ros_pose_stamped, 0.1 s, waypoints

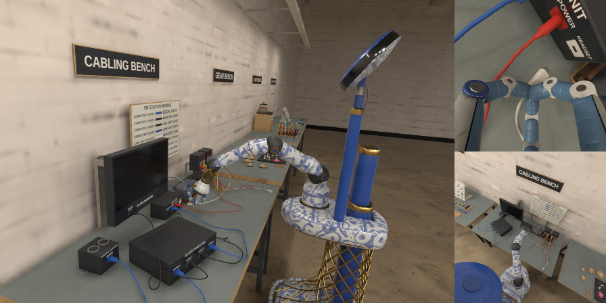R 684 247 45, 40 8 -92, 39 -92 9, 0, tips 0 -8 134, 5 4 131, -7 7 134. Base. Camera 97 1527 702, 30 -92 -24, -95 -32 6
pose: {position: {x: 0.6840, y: 0.2469, z: 0.0445}, orientation: {x: 0.957, y: 0.205, z: 0.206, w: 0.003}}
gripper: {position: 0.0000}
thumb: {thumb_x: 0.0000, thumb_y: -0.0080, thumb_z: 0.1336}
index: {index_x: 0.0048, index_y: 0.0036, index_z: 0.1308}
middle: {middle_x: -0.0074, middle_y: 0.0067, middle_z: 0.1343}
base: {forward: 0.0000, left: 0.0000, turn_left: 0.000}

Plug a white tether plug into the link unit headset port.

pose: {position: {x: 0.6989, y: 0.2481, z: 0.0402}, orientation: {x: 0.960, y: 0.184, z: 0.209, w: 0.010}}
gripper: {position: 0.0179}
thumb: {thumb_x: 0.0000, thumb_y: 0.0110, thumb_z: 0.1176}
index: {index_x: -0.0152, index_y: -0.0084, index_z: 0.1108}
middle: {middle_x: 0.0166, middle_y: -0.0093, middle_z: 0.1083}
base: {forward: 0.0001, left: 0.0000, turn_left: -0.001}
